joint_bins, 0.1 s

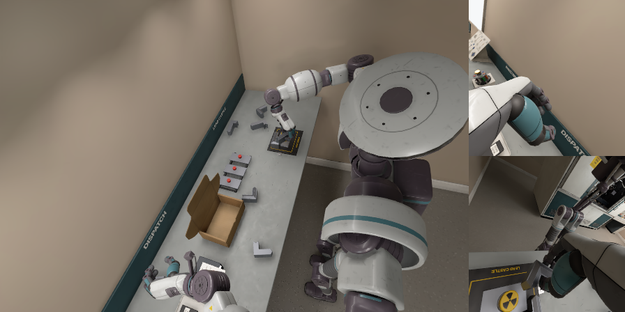R joints 29 81 -35 114 106 -94 -115, 385 -461 145, 9 -5 -99, -79 61 -10, 19, tips 22 38 153, 34 78 154, 9 78 155. L joints 59 93 -61 132 22 -51 147, 611 429 364, 71 -44 -55, -53 -85 0, 36, tips 21 -30 153, 33 -86 154, 9 -86 154. Torso joints 565. Base. Camera 155 495 1204, 34 -54 -77, -92 -35 -17

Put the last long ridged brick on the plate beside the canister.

126 132 127 126 125 124 111 9 128 128 128 128 128 128 128 128 128 128 128 128 128 128 128 128 76 128 128 128 128 128 128 128 128 128 128 128 128 128
